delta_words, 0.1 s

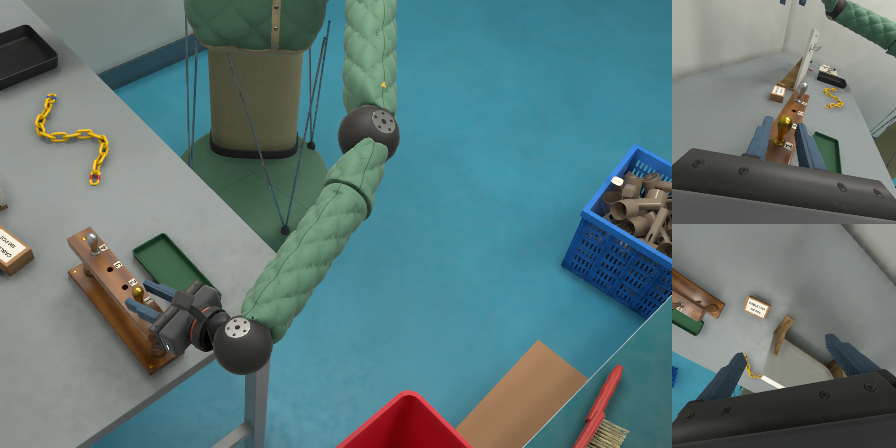R -591 844 847, 0 100 0, -100 0 -4, 110. L -206 1022 650, -82 25 52, 53 -1 85, 32. Camera 1166, 8 77 63, 99 -10 0

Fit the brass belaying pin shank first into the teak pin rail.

R right 0 tipaway 0 L near 1 tipaway 0 open 4
